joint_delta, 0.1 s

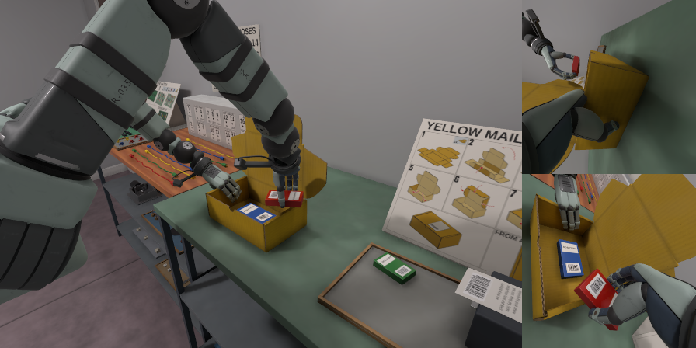R joints 141 0 0 106 -21 -4 -31, 534 -117 975, 0 0 -100, 79 61 0, 44, tips 13 10 105, 18 66 105, 4 66 105, -11 66 102. L joints 115 29 15 98 -29 -10 -110, 534 122 878, 43 -18 -88, -2 98 -21, 3, tips 11 -34 102, 17 -49 105, 3 -50 105, -11 -52 102. Torso joints 728. Base. Camera 109 -563 1317, 57 71 -41, 76 -65 -6

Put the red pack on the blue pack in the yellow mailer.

R510433557506587545655485t500523496i500488498m499492498r500497499 L473495503482500501496497t508464475i499523488m501513494r501507498 T499 B500500500
